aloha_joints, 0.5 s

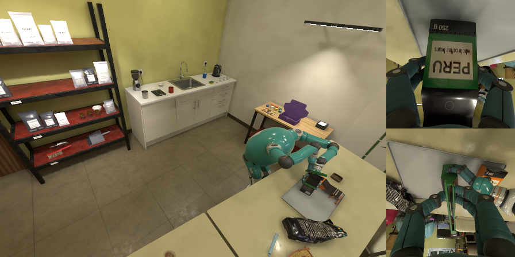R joints 150 88 -76 132 -63 92 160, 383 -179 235, 28 6 -96, -16 99 2, 12, tips 0 -16 146, 12 13 147, -12 14 147. L joints 117 45 -77 116 -112 39 119, 443 -164 91, 17 -76 -63, 98 20 2, 76, tips 0 47 146, 12 -46 146, -12 -46 146. Torso joints 341. Base. Camera 403 -1550 1227, -59 55 -59, 63 77 8
[2.036, 0.786, -1.349, 2.027, -1.962, 0.687, 2.084, 0.61, 0.000, 0.047, 0.146, 0.012, -0.046, 0.146, -0.012, -0.046, 0.146, 2.623, 1.530, -1.324, 2.300, -1.105, 1.606, 2.791, 0.10, 0.000, -0.016, 0.146, 0.012, 0.013, 0.147, -0.012, 0.014, 0.147, 0.341, 0.000, 0.000, 0.000]

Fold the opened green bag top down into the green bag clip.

[2.033, 0.782, -1.355, 2.021, -1.959, 0.688, 2.080, 0.49, 0.000, 0.035, 0.145, 0.012, -0.036, 0.146, -0.012, -0.036, 0.146, 2.620, 1.505, -1.378, 2.274, -1.124, 1.592, 2.772, 0.00, 0.000, -0.010, 0.143, 0.012, 0.009, 0.145, -0.012, 0.009, 0.145, 0.341, 0.000, 0.000, 0.000]
